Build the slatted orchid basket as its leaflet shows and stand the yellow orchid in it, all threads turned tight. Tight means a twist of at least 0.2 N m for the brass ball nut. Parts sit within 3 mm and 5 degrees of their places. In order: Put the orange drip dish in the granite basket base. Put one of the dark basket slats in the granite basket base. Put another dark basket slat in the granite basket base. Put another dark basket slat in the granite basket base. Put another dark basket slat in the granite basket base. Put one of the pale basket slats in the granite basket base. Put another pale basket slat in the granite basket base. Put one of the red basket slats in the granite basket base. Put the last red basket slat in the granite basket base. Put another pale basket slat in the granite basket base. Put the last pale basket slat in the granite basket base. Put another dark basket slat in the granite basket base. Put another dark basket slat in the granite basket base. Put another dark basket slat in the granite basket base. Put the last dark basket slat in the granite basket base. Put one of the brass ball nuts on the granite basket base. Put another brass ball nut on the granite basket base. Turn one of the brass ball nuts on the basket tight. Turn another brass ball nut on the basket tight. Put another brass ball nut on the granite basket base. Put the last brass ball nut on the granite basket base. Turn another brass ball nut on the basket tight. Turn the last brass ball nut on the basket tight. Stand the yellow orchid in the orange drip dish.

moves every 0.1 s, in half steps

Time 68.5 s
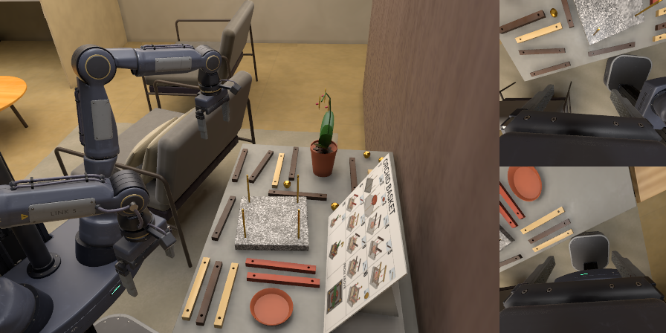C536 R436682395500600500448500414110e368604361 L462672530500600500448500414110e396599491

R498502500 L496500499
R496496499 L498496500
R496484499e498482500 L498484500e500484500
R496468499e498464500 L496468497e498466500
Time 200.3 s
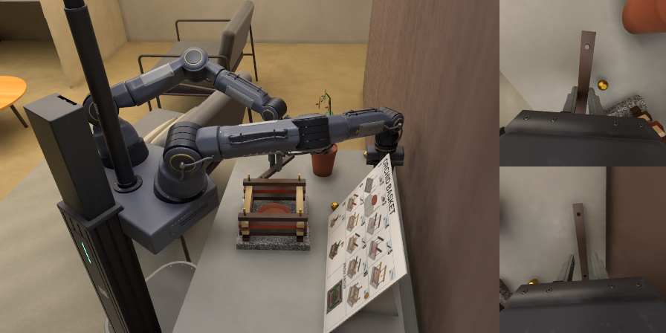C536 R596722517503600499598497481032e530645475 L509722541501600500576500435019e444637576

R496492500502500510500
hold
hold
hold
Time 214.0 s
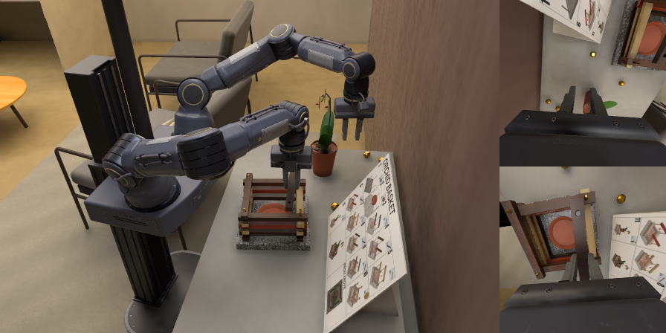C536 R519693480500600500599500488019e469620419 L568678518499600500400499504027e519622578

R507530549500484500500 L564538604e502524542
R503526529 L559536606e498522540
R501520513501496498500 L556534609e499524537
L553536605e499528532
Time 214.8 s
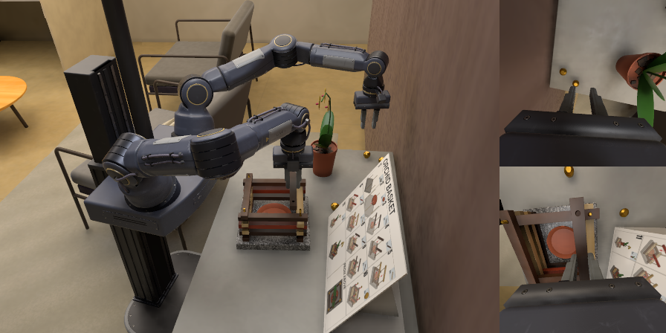C536 R520698485500600500600500494019e475623423 L592698564499600500400499503027e519635593

L533594571
L520596545
L510592528
L502568510
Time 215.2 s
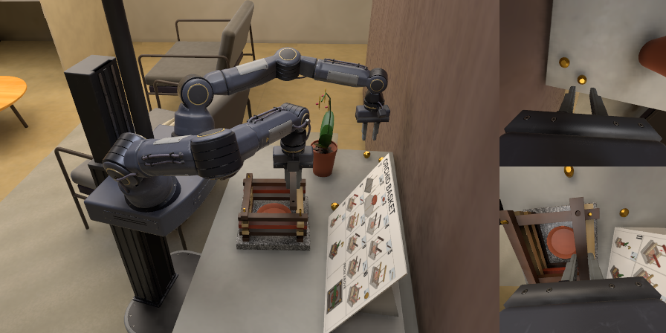C536 R520698486500600500600500494019e475623423 L597718573499600500400499502027e522647592

L499542502
L498518499
hold
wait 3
L497500497
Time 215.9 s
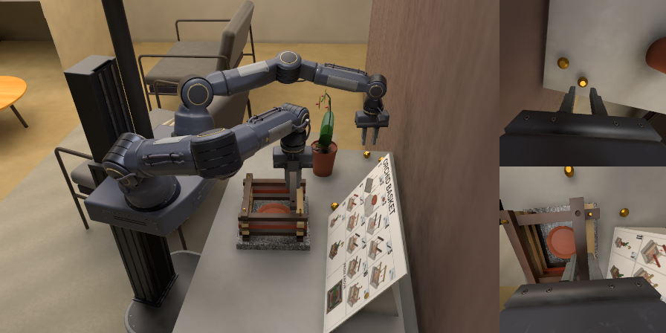C536 R520698485500600500600500494019e475623423 L597721573499600500400499502027e522650592

R497502497 L496498494
R498502495
hold
hold
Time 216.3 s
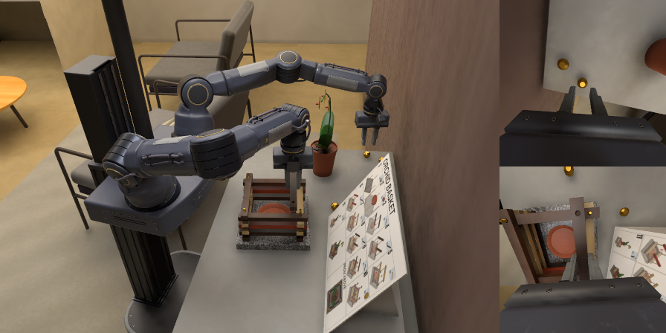C536 R520698485500600500600500494019e475623423 L597721572499600500400499502027e522650592

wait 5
R498502499
R510502498
R520504498
R520506498
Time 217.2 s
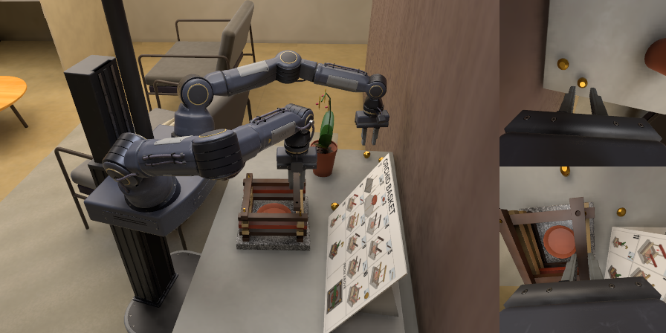C536 R523698485500600500600500494019e476624424 L597721572499600500400499502027e522650592

R516506498
R508506497
R501510498
R498512499
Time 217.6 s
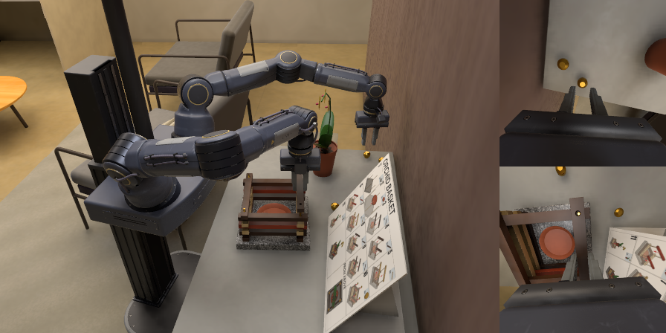C536 R525700485500600500600500494019e477625425 L597721572499600500400499502027e522650592

R496512498
R496510498
hold
hold
hold
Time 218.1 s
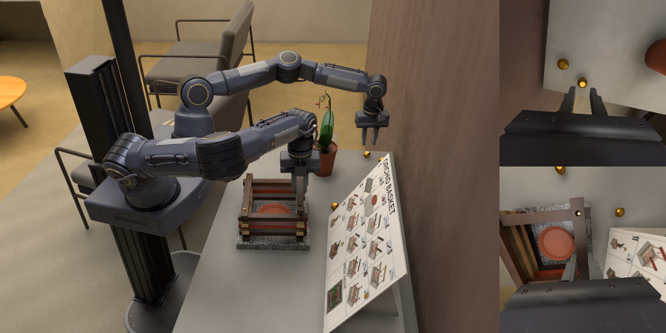C536 R525701485500600500600500494019e477626425 L597721572499600500400499502027e522650592

R498520499 L497500501499500497512e500504504
R498536499500500500510 L499500502e501506503
R496530498500500500508
R498512499
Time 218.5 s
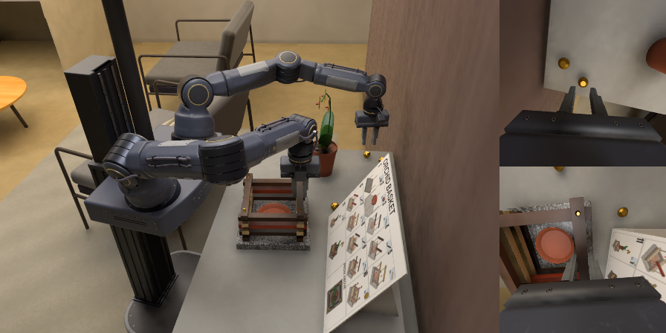C536 R525706485500600500600500494021e478629425 L597721573500600499400500502027e522650593

hold
hold
hold
hold
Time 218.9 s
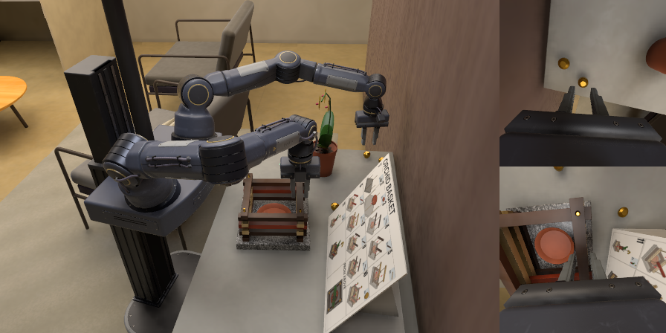C536 R525707485500600500600500494027e478629425 L597721573500600499400500502037e522650593

hold
R496498498
R496488498
R498474499
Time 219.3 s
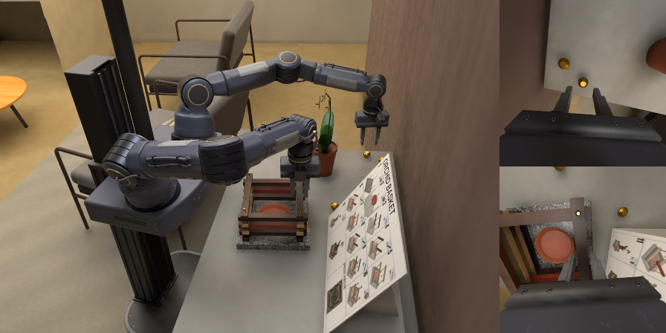C536 R525705485500600500600500494027e478628425 L597721573500600499400500502039e522650593

R498452504500494500500
R496436514500484500500e493476506
R491440535500472500500
R489456561502462501512
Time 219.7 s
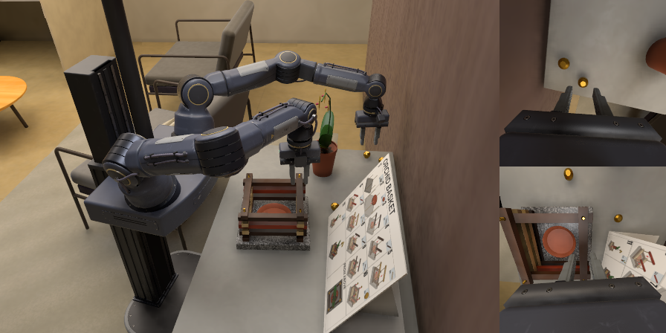C536 R524694488500600500600500505027e477624427 L597721573500600499400500502039e522650593

R486482590500452500500 L497500501
R481508610500446500500e543516573
R482536612500442500500e548536577
R483558606500440500500e545546578
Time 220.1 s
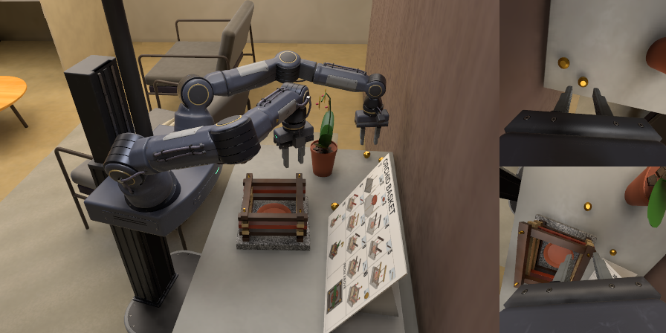C536 R521694510500600500590500543039e485627441 L597721573500600499400500502039e522650593

R484576598500440500500e539552576
R483588591502438501500
R488586569503446499500 L496500498
R490578548503456499500
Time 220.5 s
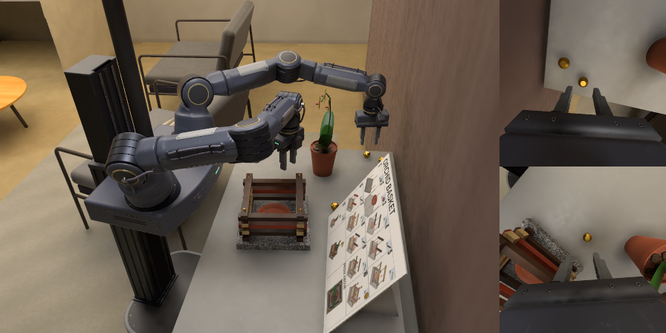C536 R519711529499600500564501577039e493638457 L597721573500600499400500502039e522650593

R493560527501470498500
R497540512501484498500e505526513
R497518501
R498506499
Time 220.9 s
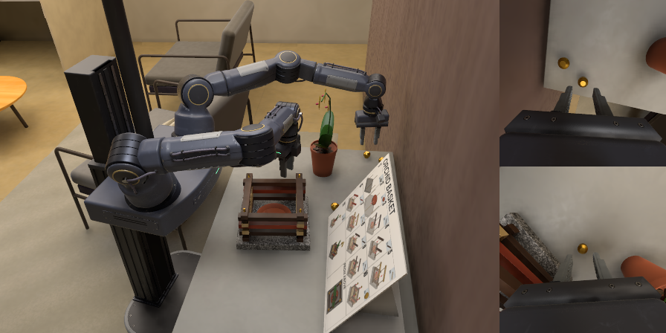C536 R518721533499600500552500586039e494644461 L597721573500600499400500502039e522650593

hold
hold
R498514499 L496514498
R496530498 L496530498
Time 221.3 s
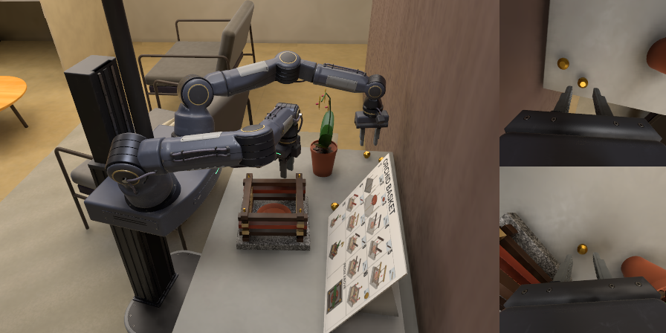C536 R518721533500600500552500586039e494644461 L597722573500600499400500502039e522651593

R496554498 L498552499502500501500
R499568497 L496564498
R499558497e504538506 L497556497
R498538499500500500461 L497538501501500498461
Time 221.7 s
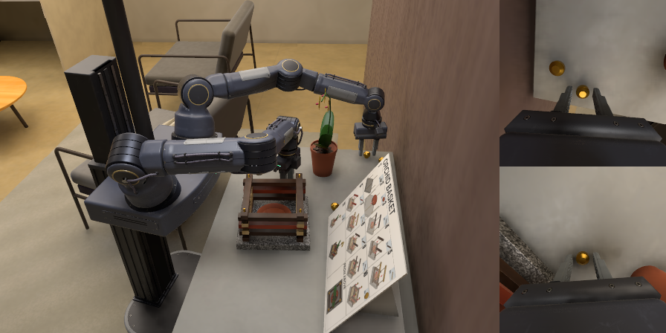C536 R518734533499600500552500585039e495651462 L597734573500600500400500502039e522657591

R498520499 L498518499
L496508498
hold
hold
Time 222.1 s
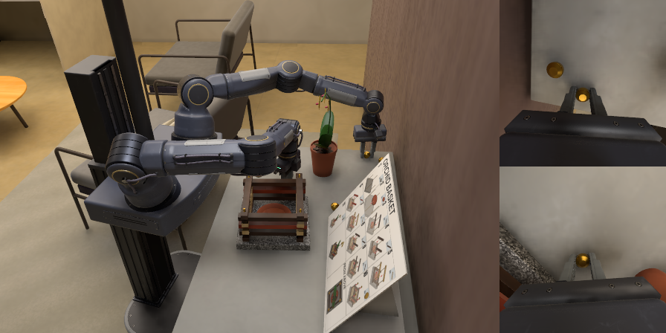C536 R518736533499600500552500586025e495653462 L597736573500600500400500502025e522658591

hold
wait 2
R496488498 L498486499
R496472498 L498470499500498500500
R491450496500504500500 L496442498500496500500
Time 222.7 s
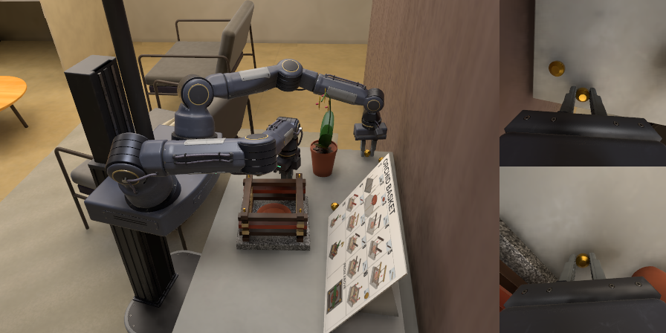C536 R518733533499600500552500586025e495651462 L597733573500600500400500502025e522656592

R481428488500512500500 L494418499500492500500e499456508
R461414475500526500500 L489394500500480500500e494446513
R441408460500538500500 L481382503500468500500
R426410449500544500500e472428434 L469378502500462500500
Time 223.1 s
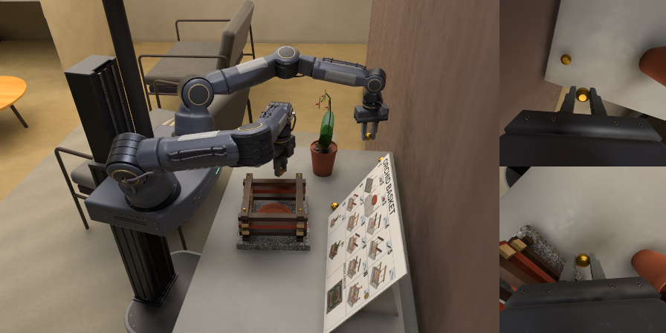C536 R511715528500600500566500575025e492638454 L595712573501600500401501487025e520644596

R422414443500544500500e466432433 L455384504499462502500
R424416439499544502500e457428434 L439394506499462502500
R423416436499546502500e449426432 L423402508500462500500
R424420435499546502500e440430433 L405422507499462502500
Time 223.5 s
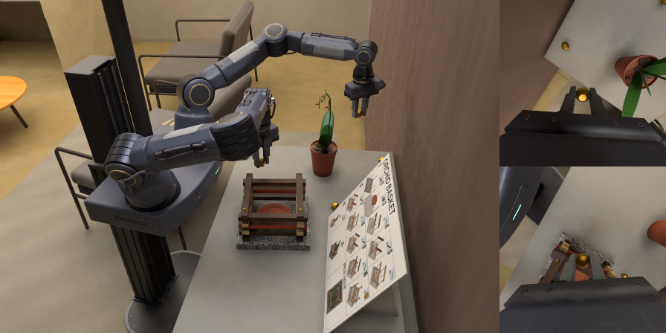C536 R495697516501600500587499550025e483623440 L583689574501600501408501460025e511627605

R429418428499548502500e426428429 L390436507499462502500
R442420423499546502500e414432426 L380458505499462502500
R457420417499544502500e403440426 L373472502499462502500
R489436419499540502500 L372486495499462502500
